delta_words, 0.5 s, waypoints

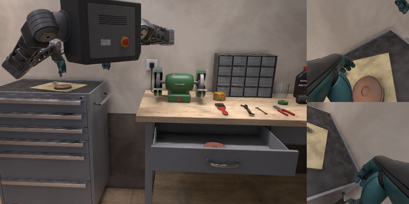R -334 254 1874, -1 100 1, -62 -1 78, 38, tips 15 20 124, 21 73 125, 4 74 125, -12 73 122. L -591 276 1698, 3 100 4, 16 4 -99, 96, tips 15 25 116, 21 -117 117, 4 -118 118, -12 -119 115. Base. Camera 600, 0 26 97, 100 -1 0

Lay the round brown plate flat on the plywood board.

R right 0 open 1t500500500i500500500m500500500 L right 16 up 32 near 60 tipaway 0t500500500m500500501r500501500
